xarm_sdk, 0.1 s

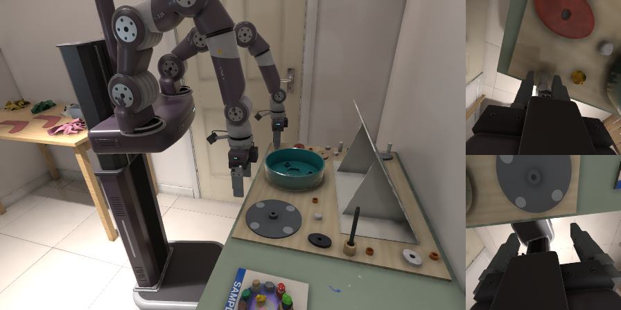R 347 -237 935, 0 0 -100, -17 -98 0, 94. L 480 222 845, -1 0 -100, 1 -100 0, 34. Base. Camera 394 -875 1367, -10 88 -47, 100 8 -6
right.set_servo_cartesian([346.5, -237.2, 934.8, 180.0, 0.1, -10.0])
right.set_gripper_position(850)
left.set_servo_cartesian([479.5, 221.7, 844.8, -180.0, 0.6, 0.5])
left.set_gripper_position(308)
base.move(0.0, 0.0, 0.0)

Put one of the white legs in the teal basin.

right.set_servo_cartesian([346.4, -237.3, 934.8, 180.0, 0.1, -10.0])
left.set_servo_cartesian([479.2, 222.4, 841.6, -180.0, 0.4, 0.5])
